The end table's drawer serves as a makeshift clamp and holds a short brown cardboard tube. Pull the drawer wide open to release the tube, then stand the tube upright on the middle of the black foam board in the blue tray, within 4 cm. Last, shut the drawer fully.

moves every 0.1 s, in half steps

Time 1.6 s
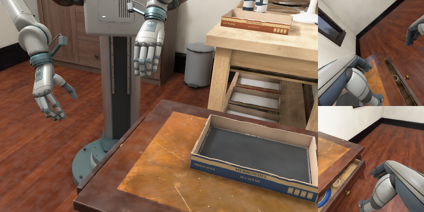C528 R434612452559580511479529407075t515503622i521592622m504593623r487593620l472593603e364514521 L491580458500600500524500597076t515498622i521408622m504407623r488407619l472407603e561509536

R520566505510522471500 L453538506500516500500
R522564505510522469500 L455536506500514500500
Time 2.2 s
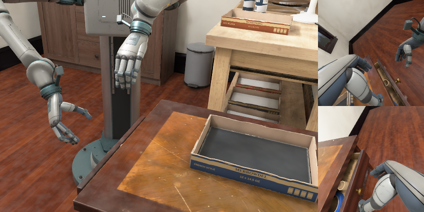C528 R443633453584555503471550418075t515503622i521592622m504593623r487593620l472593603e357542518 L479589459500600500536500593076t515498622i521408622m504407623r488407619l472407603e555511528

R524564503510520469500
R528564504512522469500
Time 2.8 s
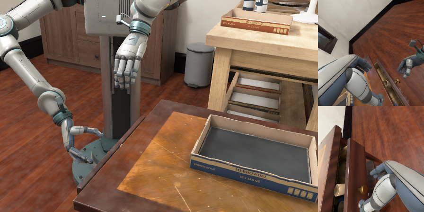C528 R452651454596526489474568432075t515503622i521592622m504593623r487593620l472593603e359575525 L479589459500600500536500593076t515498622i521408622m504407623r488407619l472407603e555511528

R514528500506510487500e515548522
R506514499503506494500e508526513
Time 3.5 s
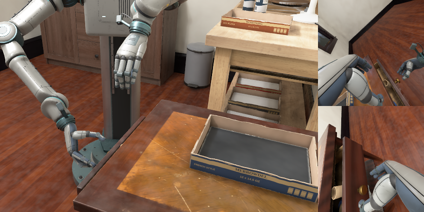C528 R454654454596522486474571434074t515503622i521592622m504592623r487593619l472592603e361582528 L479589459500600500536500593076t515498622i521408622m504407623r488407619l472407603e555511528

R521506497i500489501l501491503
R535510495i500486501m500488500r500489500l500494502
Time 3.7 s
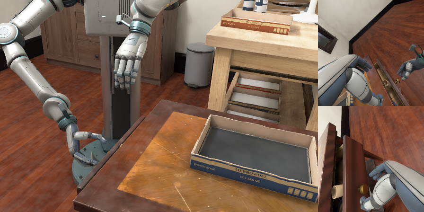C528 R456655453596522486474571434056t515512622i521583623m504583623r487584620l472585605e363583528 L479589459500600500536500593076t515498622i521408622m504407623r488407619l472407603e555511528

R545512494t500504500i500490500m500487500r500488500l500493502
R539510497t500503500m500487500r500488500l500491502
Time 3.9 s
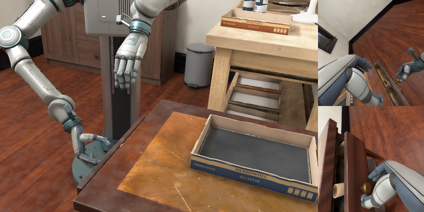C528 R461656453597522486474571434046t515516622i521576624m504577623r487578620l472583606e366586527 L479589459500600500536500593076t515498622i521408622m504407623r488407619l472407603e555511528

R525506497t500504500i500492500m500487500r500487500l500490502
R512504498t500507500i500485499m500487500r500487500l500488501
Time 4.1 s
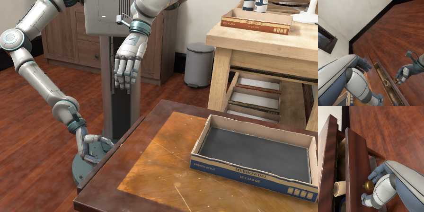C528 R464657453596522486474570434037t515518622i521572623m504568623r487570620l472576608e368588527 L479589459500600500536500593076t515498622i521408622m504407623r488407619l472407603e555511528

Rt500508499i500489499m500494499r500491500l500488500
Rt500511499i500495499m500499499r500494500l500490500
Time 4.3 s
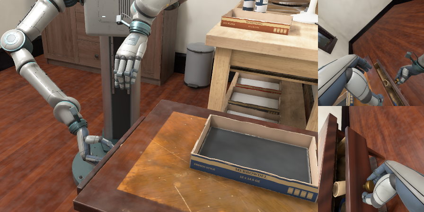C528 R464657452596522486474570434026t515523622i521564623m504563624r487562620l472568608e369588527 L479589459500600500536500593076t515498622i521408622m504407623r488407619l472407603e555511528

Rt500512500i500499500m500501499r500497500l500493500 L500500500
Rt500501500i500498500m500498500r500496500l500494500
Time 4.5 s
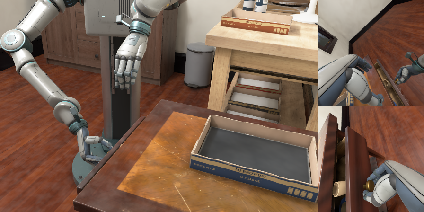C528 R465657452596522486474570434023t515527622i521565623m504564623r487560620l472562608e369588527 L479589459500600500536500593076t515498622i521408622m504407623r488407619l472407603e555511528

Rt501509497i499490498m500493498
Rt502520491i499482495m501489496
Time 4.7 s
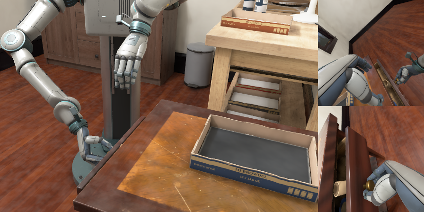C528 R465657452596522486474570434022t515527622i521564623m504563623r487557620l472559608e369588527 L479589459500600500536500593076t515498622i521408622m504407623r488407619l472407603e555511528

Rt503529487i499479494m501488495
L498500502
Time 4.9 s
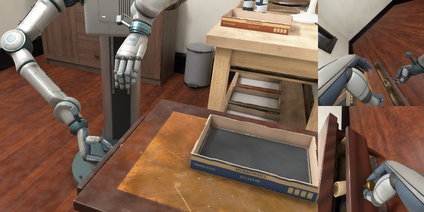C528 R465657452596522486474570434019t515529621i522563623m504562623r487557620l472558608e369589527 L479589459500600500536500593076t515498622i521408622m504407623r488407619l472407603e555511528

R491498505t503529487i498478493m500487495r500498500l501498500e495504509 L492506503
R483498508e488504514 L479514503
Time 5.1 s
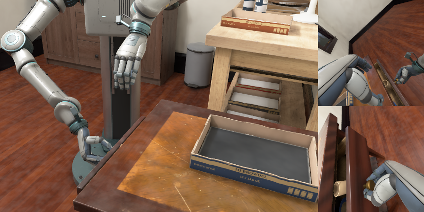C528 R465657452596522486474571434018t515530621i521563623m504562623r487556620l472558608e369589528 L479590459500600500536500593076t515498622i521408622m504407623r488407619l472407603e554511527

R468500514i499478493e477498519 L461528505
R453500522 L442542508
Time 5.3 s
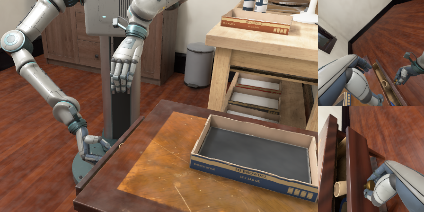C528 R464657452597522486474570434019t515530621i520564623m503562623r487555620l473557607e368589529 L476591459500600500536500593076t515498622i521408622m504407623r488407619l472407603e551511524

R438500526 L428552512
R425500530 L419560513
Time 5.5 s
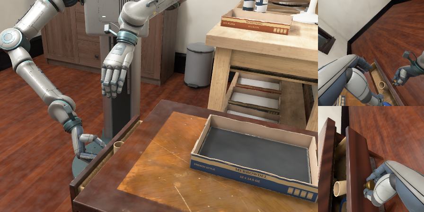C528 R458657455596522486474570434018t515530621i523563623m503562624r487555620l473557607e364588531 L468598460500600500536499593076t515498622i521408622m504407623r488407619l472407603e545513519

R415500533 L416560510500500502500
R410500536 L416562510e432542452
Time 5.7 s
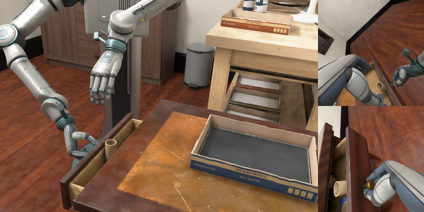C528 R450657458596522486474570434018t515530621i523563623m503562624r487555620l473557607e359584534 L459605460500600500536499593076t515498622i521408622m504407623r488407619l472407603e537516514

R410500536 L418564511
R410500534m502486494 L420562511
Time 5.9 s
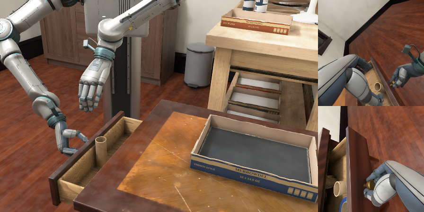C528 R442657461596522485474571434018t515530621i523563623m503562624r487555620l473556607e354580536 L450612461500600501536499593076t515498622i521408622m504407623r488407619l472407603e529521509

R410500534 L419562513
R410500536 L422562511
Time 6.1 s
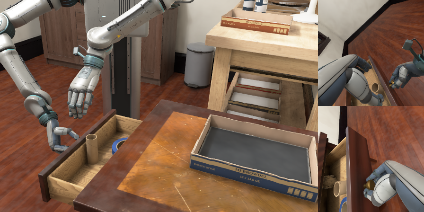C528 R433657465596522485474571434018t515530621i523563623m503562624r487555620l473556607e350574537 L441619462500600501536499593076t515498622i521408622m504407623r488407619l472407603e520526506

R414500535e468448516 L430558510
R419500531e473458517 L440550508
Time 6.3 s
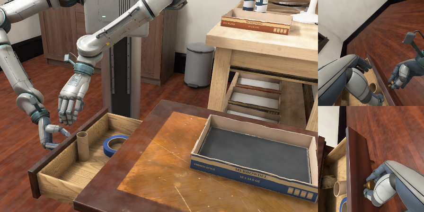C528 R427657467596522485474571434018t515530621i523563623m503562624r487555620l473556607e346569539 L435624463500600500536499593076t515498622i521408622m504407623r488407619l472407603e512531504

R432500527 L459536506
R442500522 L475522505500500502500
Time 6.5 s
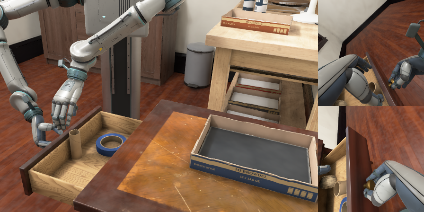C528 R419657470596522485474571434018t515530621i523563623m503562624r487555620l473556607e344566540 L428630463501600500536500593076t515498622i521408622m504407623r488407619l472407603e507535503

R457500516 L490510503
R468500512
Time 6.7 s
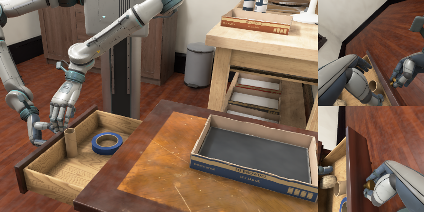C528 R416657471596522485474571434018t515530621i523563623m503562624r487555620l473556607e343564541 L427631463500600501536500593076t515498622i521408622m504407623r488407619l472407603e506536503

R479500509
hold
